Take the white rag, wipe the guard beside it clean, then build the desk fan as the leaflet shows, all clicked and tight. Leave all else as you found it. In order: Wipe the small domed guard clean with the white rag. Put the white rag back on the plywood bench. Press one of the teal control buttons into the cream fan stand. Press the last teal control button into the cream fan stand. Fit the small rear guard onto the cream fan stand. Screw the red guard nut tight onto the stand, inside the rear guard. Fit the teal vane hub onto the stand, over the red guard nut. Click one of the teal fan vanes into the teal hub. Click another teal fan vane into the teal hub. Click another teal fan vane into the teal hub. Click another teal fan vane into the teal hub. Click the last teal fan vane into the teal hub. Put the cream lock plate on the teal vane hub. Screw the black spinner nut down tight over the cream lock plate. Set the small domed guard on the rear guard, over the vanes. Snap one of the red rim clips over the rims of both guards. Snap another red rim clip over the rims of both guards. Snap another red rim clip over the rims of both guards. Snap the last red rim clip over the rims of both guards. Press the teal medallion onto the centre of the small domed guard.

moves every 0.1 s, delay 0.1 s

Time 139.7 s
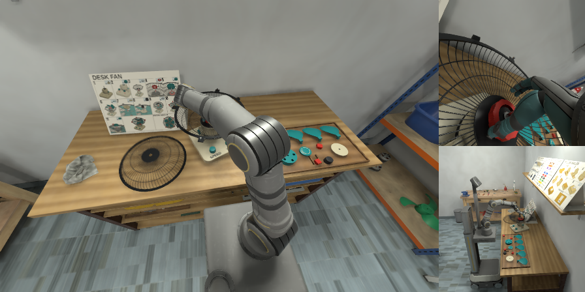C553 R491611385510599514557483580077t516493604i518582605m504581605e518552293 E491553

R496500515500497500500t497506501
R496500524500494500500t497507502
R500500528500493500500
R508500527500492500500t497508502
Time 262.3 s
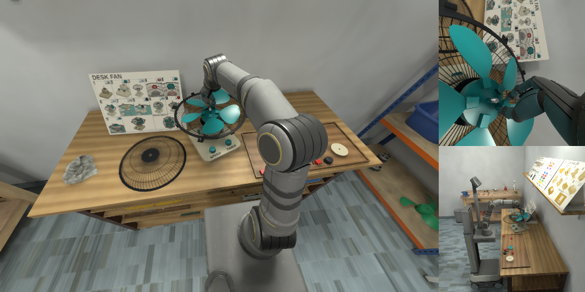C553 R493600387531594515430511571005t517527605i519549606m505538553e531550292 E491553

R508502501499499515500
R508503501499500516500
R508504501500500514500
hold
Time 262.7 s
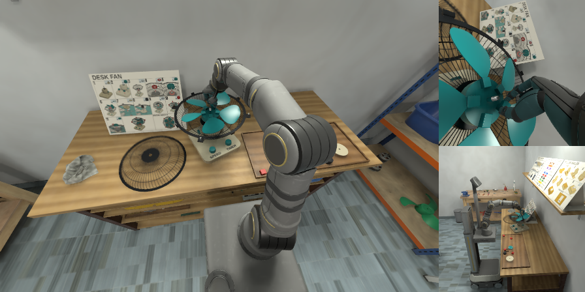C553 R495600387515598515429500570005t517527605i519549606m505538553e534549290 E491553

R503502500500500504500
hold
hold
hold
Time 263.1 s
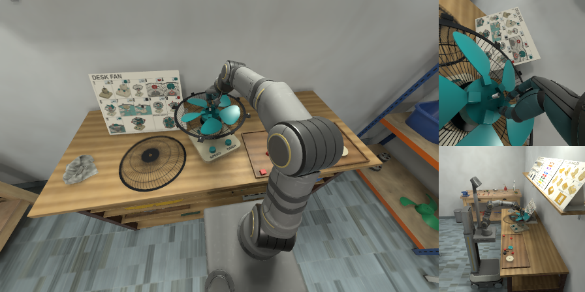C553 R496601387509598515429496570005t517527605i519549606m505538553e535549289 E491553

R501502501
R501505501
R501506500
R501505500
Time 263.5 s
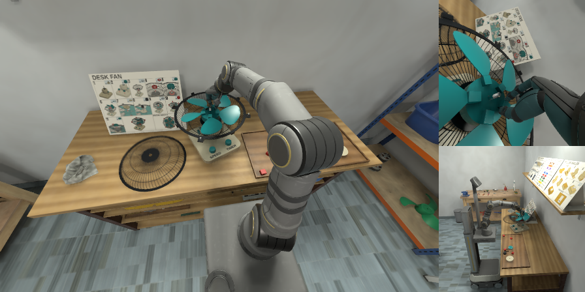C553 R496602387509598515429496570005t517527605i519549606m505538553e535549290 E491553

R501503500
Rt502513496i497483493
Rt501505499i499495499
Rt500499500i501500500
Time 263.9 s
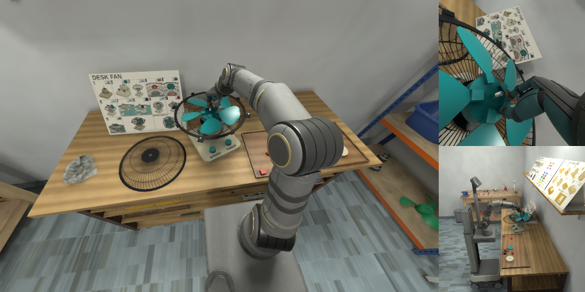C553 R496603387509598515429496570005t517526605i518549606m505538553e535549290 E491553

Rt501499500i503502500
Rt501498500i501502500
Rt501498500i501502500
Rt499495500i499507500m500499503
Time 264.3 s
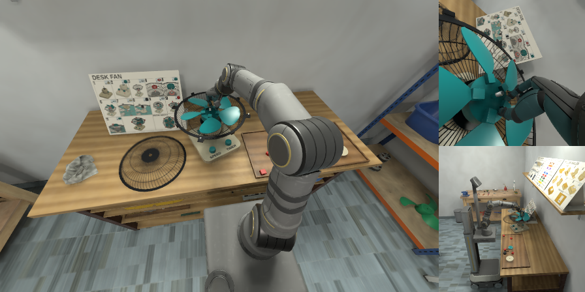C553 R496603387509598515429496570009t517524605i519551606m505538553e535549290 E491553

Rt497494499i497506499m500499506
Rt496495499i496505499m500498506
Rt496497499m500499506
Rt498502500i497501500m500500504
